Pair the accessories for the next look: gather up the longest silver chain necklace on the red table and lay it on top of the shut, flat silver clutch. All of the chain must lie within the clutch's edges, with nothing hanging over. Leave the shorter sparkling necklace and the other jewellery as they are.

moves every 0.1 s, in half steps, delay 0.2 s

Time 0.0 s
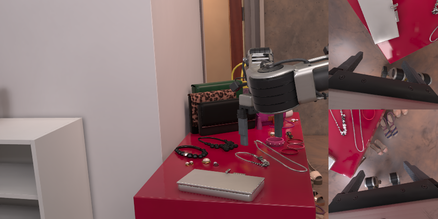C511 R643565565500600500588500547110e715519566 L562582510500600500588500547110e552536439

hold
R508500501 L503502513503500500500
R524500503 L509506532505502503500
R539500506 L517512557510506505500
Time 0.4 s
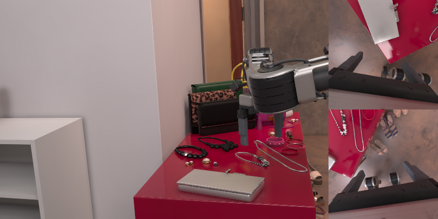C511 R644565565500600500588500547110e716519566 L563582511500600501588500547110e552536439

R548500507 L525516579514508504494
R545500506 L531522595518508506500
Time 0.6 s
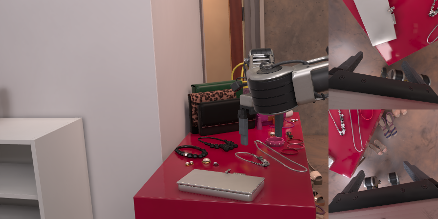C511 R648565566500600500588500547110e720520566 L564583516498600504589500546110e553537444

R536500506 L534524602519508507489
R521500503 L536528604519508507500
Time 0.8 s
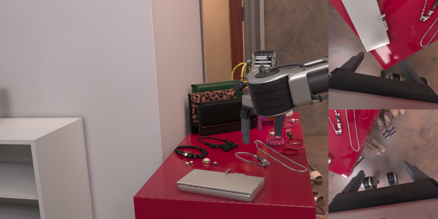C511 R653565567500600500588500547110e725520567 L567585526497599510590499543104e554540451

R508500501 L539528604522510507489
L540532603522510507500
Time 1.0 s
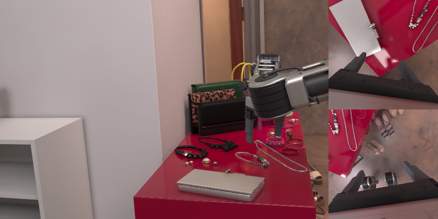C511 R655565567500600500588500547110e726520566 L570587534495599515591498541093e555542455

L542534601522510507488
L542536601522510507500e538518563
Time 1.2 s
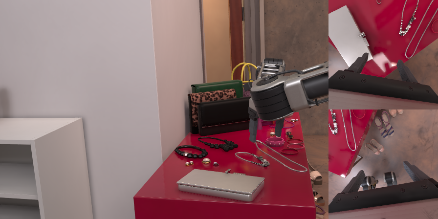C511 R656565567500600500588500547110e727520566 L575591548493597524593498537082e560546465

L540538600522510507492
L539538601522510507500
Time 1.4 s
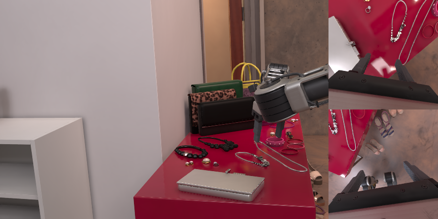C511 R656565567500600500588500547110e727520566 L580595559491594532594498533070e564548472

L539542598521510509500
L539546595521510509500
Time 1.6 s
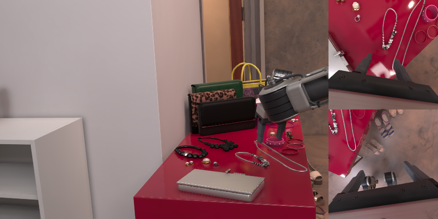C511 R656565567500600500588500547110e727520566 L584599570490591539596498529062e569550479

L538550594522510507500
L536552588521508506500
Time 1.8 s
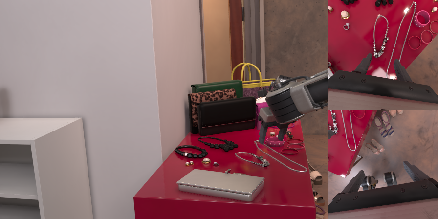C511 R656565567500600500588500547110e727520566 L588604580489588546597499526062e575552485

L531554579515506505500
L523552561510504505500
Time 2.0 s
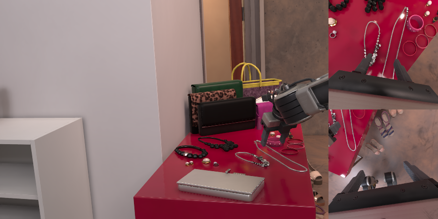C511 R656565567500600500588500547110e727520566 L591609589488584552597499523062e582555491

L517544541
L508528522
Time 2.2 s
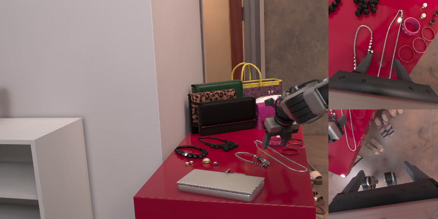C511 R656565567500600500588500547110e727520566 L594615596488582555598500521062e591556496

hold
hold
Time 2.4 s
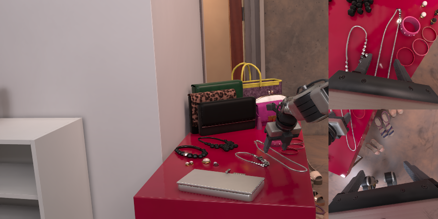C511 R656565567500600500588500547110e727520566 L595618599488582556598500521062e594556498

hold
L499502498500500500497
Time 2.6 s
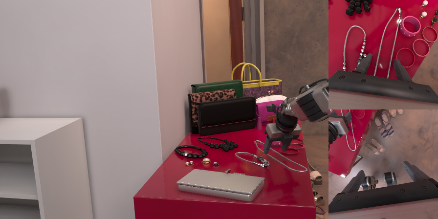C511 R656565567500600500588500547110e727520566 L595618599488582556598500521062e596556499

L500504500
L503506503
